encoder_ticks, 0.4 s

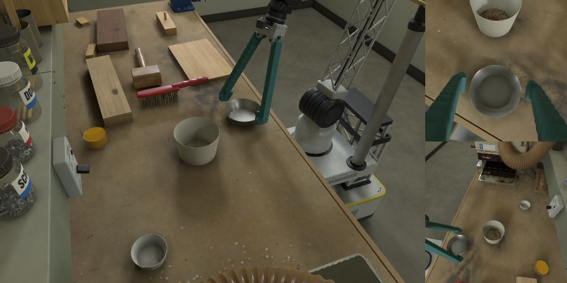R joints -9 -20 128 6 50 164, 507 109 47, 36 15 -92, 38 -93 0, 156. Torso joints 146. Camera 911 955 775, -24 -68 -69, -94 33 0
1942,1819,3505,2122,2615,3912,156,146

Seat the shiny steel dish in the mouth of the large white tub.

1942,1819,3505,2122,2615,3912,126,146
